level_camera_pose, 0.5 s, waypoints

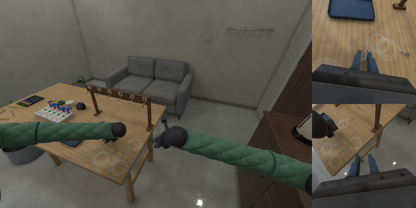R 2 563 505, -38 72 58, 83 0 55, 24. L -324 686 628, -57 72 40, 58 0 82, 18. Camera 729, 0 56 83, 100 0 0
R500641376462572558583500555024 L419671407443572540558500582018

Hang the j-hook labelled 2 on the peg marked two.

R501641376462572558584500555024 L412668407461575553582501557000
